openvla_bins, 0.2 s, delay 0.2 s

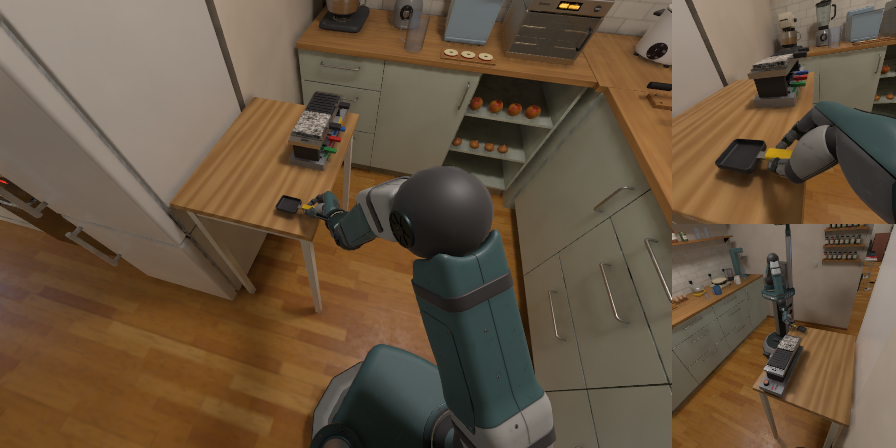R -82 -50 819, -72 11 68, 37 -78 51, 4, tips 15 32 124, 16 59 125, 7 44 64. Base. Head 33 56. Camera 698, 0 -56 -83

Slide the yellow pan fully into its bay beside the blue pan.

169 109 130 129 135 144 0 128 128 128 128 128 128 128 128 128 128 128 128 128 128
